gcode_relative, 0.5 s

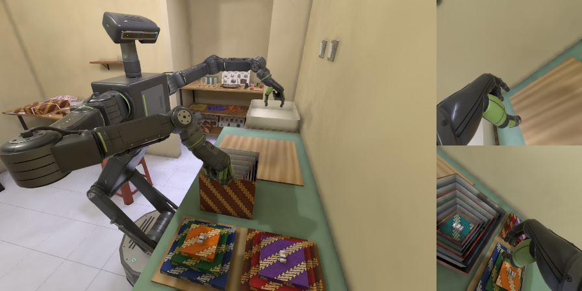R 447 -257 197, -2 1 -100, 100 3 -2, 22, tips 15 28 125, 24 65 125, 6 65 126, -10 40 66, -22 39 59. L 603 350 280, 1 0 -100, -100 -1 -1, 43, tips 15 -7 125, 15 -86 126, 6 -44 75, -10 -40 66, -21 -39 60. Base. Camera 574 -729 581, -22 85 -47, 97 25 0

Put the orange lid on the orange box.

T1 G91 G1 X-12.5 Y-93.7 Z-64.4 A-0.1 B-0.4 C-0.4 S21.8
T2 G91 G1 X-0.1 Y-0.3 Z0.1 A0.0 B0.0 C0.0 S42.4
